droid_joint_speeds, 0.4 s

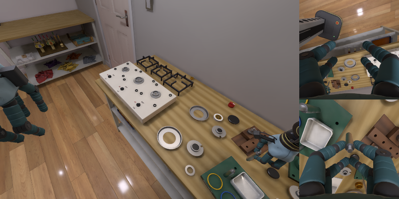R joints 80 112 -102 126 -101 70 -132, 283 -455 139, 3 -1 -100, 85 -52 3, 11, tips 19 -12 130, 19 14 131, -19 6 128, -19 -5 128. L joints 117 70 -76 129 -56 113 87, 303 239 427, 0 0 -100, 94 33 0, 49, tips 19 33 131, 19 -33 131, -19 -33 131, -19 33 131. Torso joints 792. Base. Head -4 48. Camera 131 -6 667, 67 -4 -74, -6 -100 0

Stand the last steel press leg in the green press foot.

[-0.05, 0.00, -0.19, 0.14, -0.20, -0.16, -0.07, 1.00, 0.000, 0.000, 0.000, 0.000, 0.000, 0.000, 0.000, 0.000, 0.000, 0.000, 0.000, 0.000, 0.00, 0.00, 0.00, -0.01, 0.00, 0.00, 0.00, 0.55, 0.000, 0.000, 0.000, 0.000, 0.000, 0.000, 0.000, 0.000, 0.000, 0.000, 0.000, 0.000, -0.002, 0.000, 0.000, 0.000, 0.00, 0.00]
